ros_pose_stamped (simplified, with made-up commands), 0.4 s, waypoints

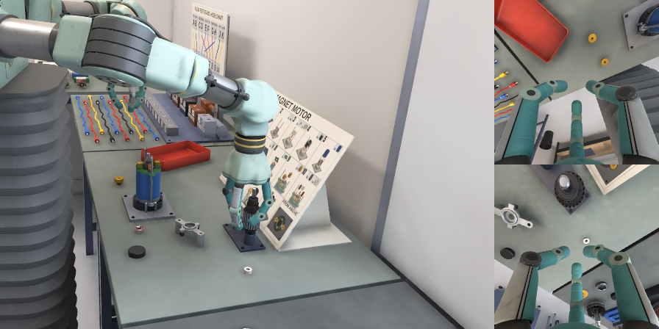R 583 -299 910, -1 0 -100, 50 -87 0, 25, tips 0 -21 146, 18 10 147, -18 10 147. L 342 219 1001, 0 0 -100, 24 -97 0, 34, tips 0 25 146, 21 -13 147, -22 -12 147. Base. Camera 391 -1198 1378, 19 91 -36, 98 -18 8
right_pose: {position: {x: 0.5827, y: -0.2987, z: 0.9103}, orientation: {x: -0.966, y: -0.257, z: 0.003, w: 0.001}}
right_gripper: {position: 0.0250}
right_thumb: {thumb_x: 0.0000, thumb_y: -0.0207, thumb_z: 0.1464}
right_index: {index_x: 0.0179, index_y: 0.0099, index_z: 0.1468}
right_middle: {middle_x: -0.0175, middle_y: 0.0103, middle_z: 0.1466}
left_pose: {position: {x: 0.3423, y: 0.2191, z: 1.0009}, orientation: {x: 0.993, y: 0.120, z: 0.001, w: 0.001}}
left_gripper: {position: 0.0339}
left_thumb: {thumb_x: 0.0000, thumb_y: 0.0253, thumb_z: 0.1463}
left_index: {index_x: 0.0213, index_y: -0.0126, index_z: 0.1466}
left_middle: {middle_x: -0.0215, middle_y: -0.0122, middle_z: 0.1466}
base: {forward: 0.0000, left: 0.0000, turn_left: 0.000}

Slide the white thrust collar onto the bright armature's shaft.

right_pose: {position: {x: 0.5979, y: -0.3252, z: 0.8493}, orientation: {x: -0.964, y: -0.267, z: -0.001, w: -0.001}}
right_gripper: {position: 0.0252}
right_thumb: {thumb_x: 0.0000, thumb_y: -0.0201, thumb_z: 0.1463}
right_index: {index_x: 0.0180, index_y: 0.0099, index_z: 0.1468}
right_middle: {middle_x: -0.0176, middle_y: 0.0104, middle_z: 0.1466}
left_pose: {position: {x: 0.3421, y: 0.2189, z: 1.0009}, orientation: {x: 0.993, y: 0.120, z: 0.000, w: 0.001}}
left_gripper: {position: 0.0338}
left_thumb: {thumb_x: 0.0000, thumb_y: 0.0254, thumb_z: 0.1463}
left_index: {index_x: 0.0218, index_y: -0.0127, index_z: 0.1464}
left_middle: {middle_x: -0.0216, middle_y: -0.0123, middle_z: 0.1465}
base: {forward: 0.0000, left: 0.0001, turn_left: 0.000}
